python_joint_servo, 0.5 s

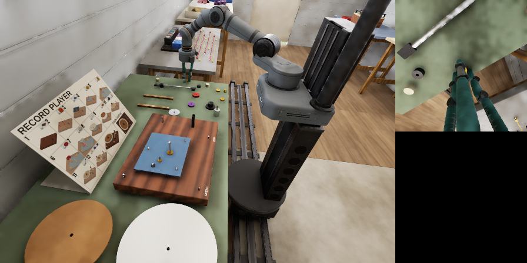R joints 59 -30 65 64 -16 60 -143, 562 -360 16, 0 0 -100, 99 16 0, 28. Torso joints 743. Base. Camera 370 890 651, 5 -75 -66, -99 -12 6
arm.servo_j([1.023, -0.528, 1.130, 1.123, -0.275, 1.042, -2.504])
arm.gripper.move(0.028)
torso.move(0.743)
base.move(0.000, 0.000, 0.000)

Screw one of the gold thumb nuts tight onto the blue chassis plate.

arm.servo_j([1.027, -0.542, 1.071, 1.157, -0.283, 1.067, -2.529])
arm.gripper.move(0.000)
